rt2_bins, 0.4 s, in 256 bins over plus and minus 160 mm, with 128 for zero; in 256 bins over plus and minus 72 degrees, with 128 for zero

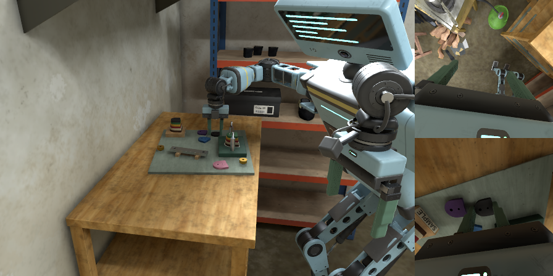R 428 -467 26, 0 1 -100, -95 32 0, 38. L 429 418 244, 0 0 -100, 0 -100 0, 110. Base. Camera 786 801 575, -23 -89 -40, -97 25 0

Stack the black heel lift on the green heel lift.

0 127 131 164 128 128 128 181 128 128 128 128 128 128 0 128 128 128
